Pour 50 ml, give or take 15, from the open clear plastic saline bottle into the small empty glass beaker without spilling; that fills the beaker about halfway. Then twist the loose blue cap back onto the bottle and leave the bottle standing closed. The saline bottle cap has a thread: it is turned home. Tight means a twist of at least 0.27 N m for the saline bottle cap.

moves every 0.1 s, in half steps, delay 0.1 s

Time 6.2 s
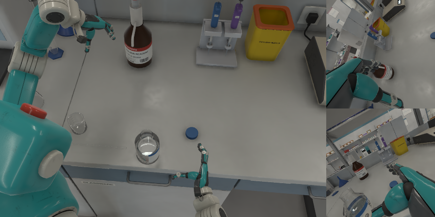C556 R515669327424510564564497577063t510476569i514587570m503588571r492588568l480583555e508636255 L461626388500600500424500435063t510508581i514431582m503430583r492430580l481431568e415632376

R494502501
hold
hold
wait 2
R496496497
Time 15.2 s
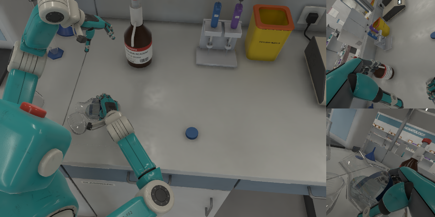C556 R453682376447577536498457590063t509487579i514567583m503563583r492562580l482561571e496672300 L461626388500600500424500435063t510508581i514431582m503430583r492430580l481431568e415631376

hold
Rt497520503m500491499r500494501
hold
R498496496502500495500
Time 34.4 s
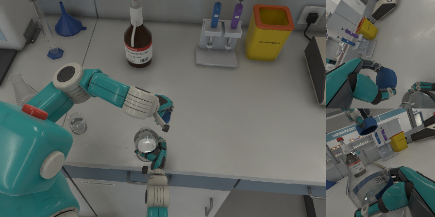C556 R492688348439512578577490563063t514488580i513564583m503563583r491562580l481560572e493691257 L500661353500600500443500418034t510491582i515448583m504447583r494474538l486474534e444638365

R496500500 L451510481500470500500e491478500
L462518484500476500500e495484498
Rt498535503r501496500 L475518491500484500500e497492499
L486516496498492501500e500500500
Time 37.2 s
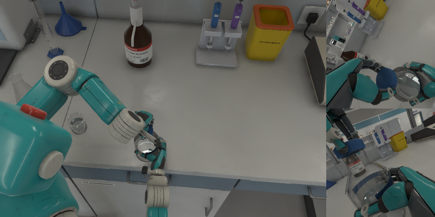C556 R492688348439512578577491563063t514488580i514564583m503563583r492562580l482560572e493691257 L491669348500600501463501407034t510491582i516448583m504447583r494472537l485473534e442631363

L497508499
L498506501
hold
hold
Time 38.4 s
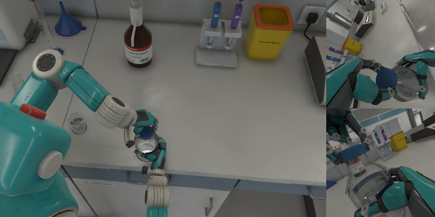C556 R492688348439513578578491562063t513488580i514564583m503563583r492562580l482560572e493691257 L491670348500600500408500462034t511492582i516449582m504448582r494471537l485473534e430635373

L498502501500598500500
L496502502500598500500
L498502501500596500500
L498502501499596498500
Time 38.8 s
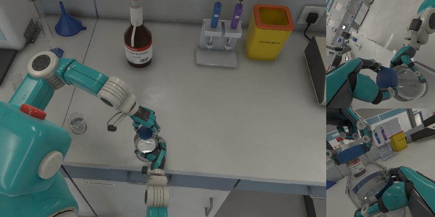C556 R492688348439513578578491562063t513488580i514564583m503563583r492562580l482560572e493691257 L490670348500600500409499541034t513492582i516448582m504448583r494471537l485473534e427643376

L497502499499598498500t498473492i498513498
L497504499500598500500
L497504499500598500500e561508470
L497502499499596498500
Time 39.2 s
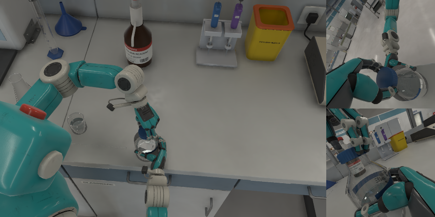C556 R492688348439513578578491562063t513488580i513564583m503563583r492562580l482560572e493691257 L490671348500600500450500587034t513491582i516447583m504448583r494471537l485473534e433647374

L497502499499584498500t496474492i499515497
L497502499500568500500
L497502499500540500500
hold
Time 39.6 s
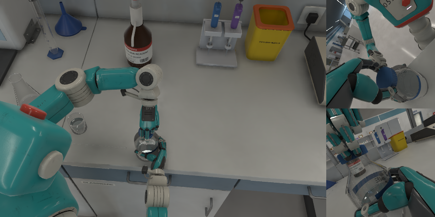C556 R492688348439513578578491562063t513488580i513564582m503563583r492562580l482560572e493691257 L491671348501600500512500599034t511491582i516447583m504447583r494471537l485473534e445647366

L497502499500504500500
Rt495535502r501495501
hold
L496500497
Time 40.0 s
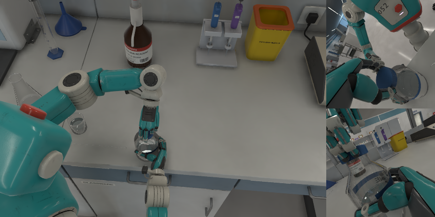C556 R492688348439513578578491562063t513489580i513564582m503563583r492562580l481561572e493691257 L491671348501600499516501599034t511491582i517447583m504447583r494471537l485473534e446647365

hold
Rr500496500 L497500499
hold
hold
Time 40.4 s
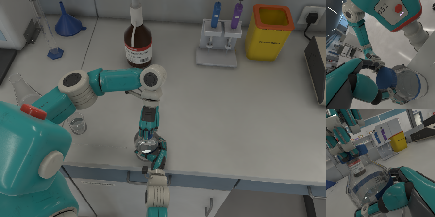C556 R492688348439513578578491562063t514489580i513564582m503563583r492562581l481561572e493691257 L490671348500600499516501599034t510491582i516448583m504447583r494471537l485473534e446647365

L496500497
hold
hold
Lt499476493i498513497
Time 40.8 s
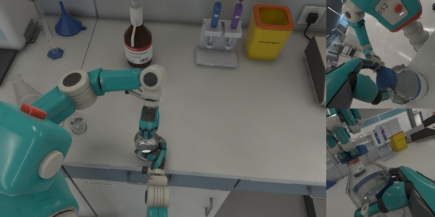C556 R492688348439513578578491562063t513489580i513564582m503563583r492562581l481561572e493691257 L490671348500600499516500599034t510491582i516448583m504447583r494471537l485473534e445647365

Rt495540500i500478499m500483498r501495501 L497502499t499488498i499506499m500507498
Rt495541500i500477499 Lt500501500i500499500m500499500
Rt495541500 Lt500502500i500498500m500498500
Rr500496500 L499500498503496501500t500504500i500496500m500496500
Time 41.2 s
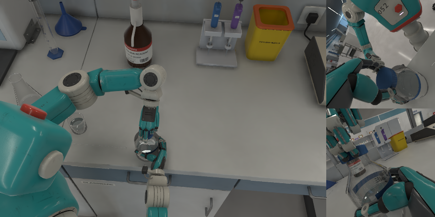C556 R492688348439513578578491562063t513489580i513564582m503563583r492562581l481561571e493691257 L490671348501600499516500599037t511493582i517446583m504445583r494471537l485473534e446647365

L499500498503478501500t499510500i500490500m500490500r500501502l500500501
L496500497500456500500t499508500i499490500m500492500
L496500500499436498500t499505500i499496500m500496500r500501504l501501503
L496500500499420498500t499500500m500501500l500501502
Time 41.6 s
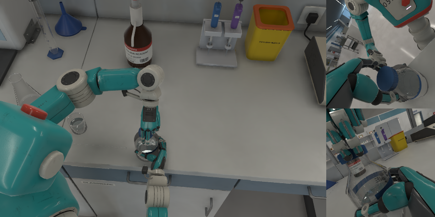C556 R492688348439512578577491563063t513489580i514564582m503563583r492562581l481561571e493691257 L491671348500600500492500600055t510501582i516436583m504437583r494472539l485473535e440648370

L496498500500406500500t500499500e445494533
L496498500500398500500i500501500r500501503l500500503
L497498499499394498500
L498498496499394498500
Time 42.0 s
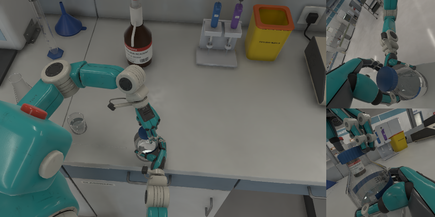C556 R492688348439513578577491563063t513489580i514564582m503563583r492562581l481561571e493691257 L491671348500600501429499570052t510500582i516438583m504438583r494473543l486474538e428645376

L496498497497394499500
L497500499497396499500e499466494
L499500498499404498500
L499498498499420498500
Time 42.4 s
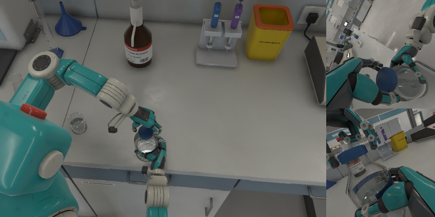C556 R492688348439513578577491563063t513489580i514564582m503563583r492562581l481561571e493691257 L491671348500600501400500501052t510500582i516438583m504438583r494474544l486474539e427638375

L497498499499450498500
L497498499500478500500
hold
L497500499498498501500
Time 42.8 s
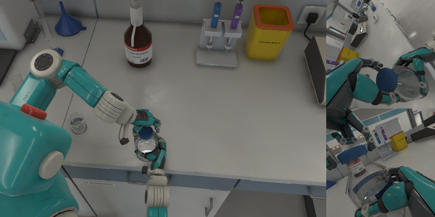C556 R492688348439513578577491563063t513489580i514564582m503563583r492562581l481561571e493691257 L491671348500600501405501470052t510500582i516438583m504438583r494474544l486474539e429637374

hold
hold
Lt500495500i500505500m500505500
hold
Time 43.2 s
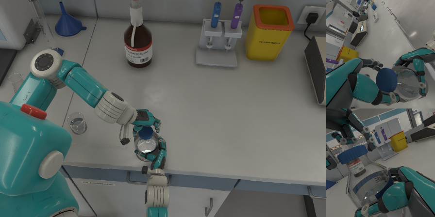C556 R492688348439513578577491563063t513489580i514564582m503563583r492562581l481561571e493691257 L491671348500600500405500469052t510500582i516438583m504438583r494474544l486474539e429637374

Lt500495500i500505500m500505500
Lt500495500i500505500m500505500
Lt500495500i500505500m500505500
Lt500501500i500505500m500505500
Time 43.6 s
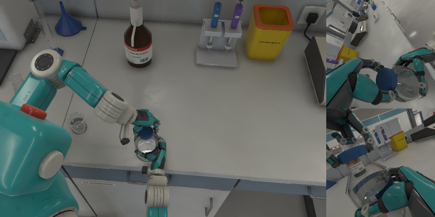C556 R492688348439513578577491563063t513489580i514564582m503563583r492562581l481561571e493691257 L491671348500600500405500469040t510495582i516445583m504445583r494474544l486474539e429637374

Lt500501500i500505500m500506500
Lt500499500i500501500m500501499
Lt501484498i499506499m500507498r500500499l500500499
Lt502470493i499512497m499513495r500500498l500500498
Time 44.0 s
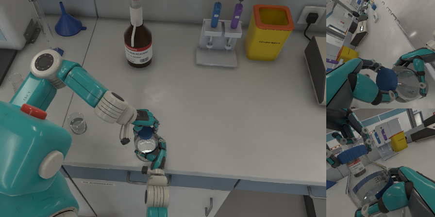C556 R492688348439513578577491563063t513489580i514564582m503563583r492562581l482561571e493691257 L491671348500600500405500469038t510496582i516448583m504448583r494474544l486474539e429637374

L497498499500504500500t503463487i498518495m499518493
L497498499500522500500t504465488r500500498l501500498
L497498499500544500500t504464487i498519495m500519493r500500498
L497498499502564499500i499520495l501500498
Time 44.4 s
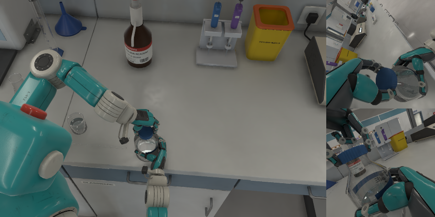C556 R492688348439513578577491563063t513489580i514564582m503563583r492562581l482561571e493691257 L491671348500600500402500480034t510493582i515449582m503449582r494474541l486474537e428638375

L497500499500580500500r500500498
L497500499500588500500
L497500499500594500500
L497500499502596499500t502464486r500500498l500500499
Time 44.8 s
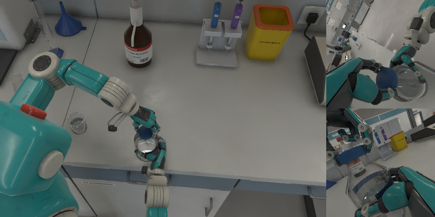C556 R492688348439513578577491563063t513489580i514564582m503563583r492562581l482561571e493691257 L491671348499600500408499539033t511493582i516449583m503450582r494474539l486474535e427644377

L499500498502596499500e539520488
L496500497500592500500
Rt496540500i499476499m501482498r500495500l501499500 L496500497499584498500
L497498499499566498500
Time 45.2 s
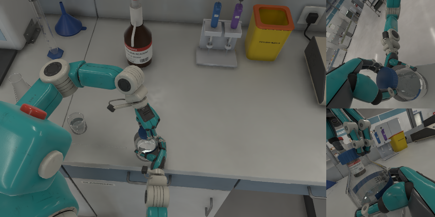C556 R492688348439513578578491562063t513489580i514564582m503563583r492562581l482561571e493691257 L491671348500600500447500585033t511492582i516449583m503449582r494474538l486474535e433647374

L497500499502548499500
L496500497502538499500t498465487i498520494m501517494r499499500l500499499
L496500497500536500500
L496500500500538500500t495465486i498521494
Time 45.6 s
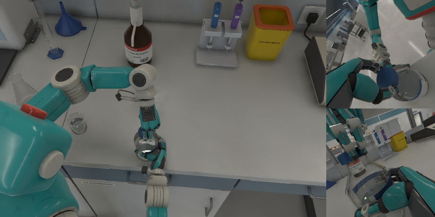C556 R492688348439513578578491562063t513489580i513564582m503563583r492562581l482560572e492692257 L491671348500600500488500599033t515492582i516448583m503450583r494473538l486473534e441648369

L496498500502538499500
Rl499500500 L495498498502528499500t493465486r500499499
L495500498500518500500
L496500500500514500500t490465486
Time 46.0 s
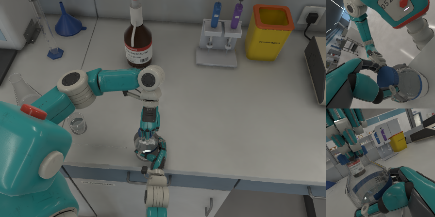C556 R492688348439512578578490562063t514489580i513564582m503563583r492562581l482560572e492692257 L491671348500600500510500599033t516492582i514448583m504450583r493473537l486473534e445647366

L496498500500514500500
L496498500502514499500
R497498499500500500500 L496500500500496500500
hold
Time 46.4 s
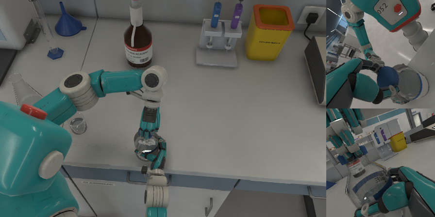C556 R492688348440513579578490561063t514489580i513564582m503563583r492562581l482560572e491693257 L491671348501600500517500598033t516492582i514448583m503450583r493472537l486473534e446647365

hold
hold
hold
R497498499500500500500
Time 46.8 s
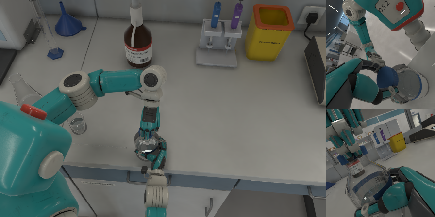C556 R492688348440512579579490561063t514489580i513564582m503563583r492562581l482560572e491693257 L491671348500600499513501599033t515492582i514448583m503450583r493472537l486473534e446648365

hold
hold
hold
Rt496526503i500485500m501489499r500497500 Lt495475494i501515497m500512497
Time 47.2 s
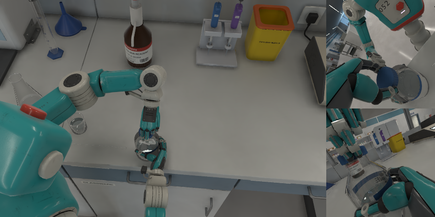C556 R492688348441512580579490560063t514489580i513564582m503563583r492562581l482560572e490693257 L491671348500600499513501599033t514492582i514448583m503450583r493472537l486473534e446648365

R495498498500496500500t499506502i500496501m500497500r500499500 Lt498494500i500503500m500503500
Rt500499499i500502500m500501500r500502500l500501499 L495498498t500502500i500498500m500499500
Rt500497498i500503500m500503500r500504500l500503499 Lt499503500i499497500m501496500
Rt499495497i500507499m500508499r500507499l500508497 Lt498507499i500494500m501493499r500500501l500500501
